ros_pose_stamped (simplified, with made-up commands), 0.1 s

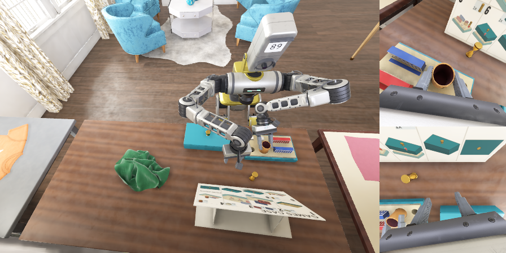R 494 -154 922, 0 0 -100, 13 -99 0, 57. L 392 40 858, 70 13 -70, 19 -98 1, 47. Base. Camera 823 -310 1674, -57 -6 -82, -2 100 -6
right_pose: {position: {x: 0.4941, y: -0.1543, z: 0.9220}, orientation: {x: 0.998, y: 0.066, z: 0.000, w: 0.001}}
right_gripper: {position: 0.0573}
left_pose: {position: {x: 0.3921, y: 0.0402, z: 0.8578}, orientation: {x: -0.917, y: -0.089, z: -0.386, w: 0.034}}
left_gripper: {position: 0.0466}
base: {forward: 0.0000, left: 0.0000, turn_left: 0.000}

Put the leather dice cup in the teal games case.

right_pose: {position: {x: 0.4942, y: -0.1542, z: 0.9220}, orientation: {x: 0.998, y: 0.066, z: 0.000, w: 0.001}}
left_pose: {position: {x: 0.3921, y: 0.0402, z: 0.8528}, orientation: {x: -0.917, y: -0.089, z: -0.386, w: 0.035}}
left_gripper: {position: 0.0445}
